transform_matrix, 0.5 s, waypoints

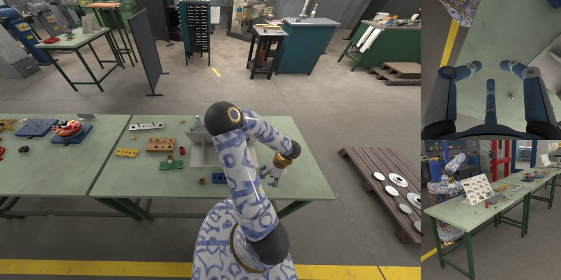R 334 -149 924, 0 0 -100, 100 3 0, 39, tips 0 -27 147, 24 14 147, -23 13 147. Base. Head 0 50. Camera 17 151 1604, 65 0 -76, 0 -100 0
matrix: -0.027 1.000 0.004 0.334 1.000 0.027 0.001 -0.149 0.000 0.004 -1.000 0.924; gripper: 0.039; thumb: 0.000 -0.027 0.147; index: 0.024 0.014 0.147; middle: -0.023 0.013 0.147
base: 0.000 0.000 0.000
head: 0.001 0.869

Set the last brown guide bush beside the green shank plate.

matrix: -0.027 1.000 0.005 0.334 1.000 0.027 0.001 -0.149 0.000 0.005 -1.000 0.923; gripper: 0.038; middle: -0.023 0.014 0.147
base: 0.002 0.040 -0.002
head: -0.001 0.869
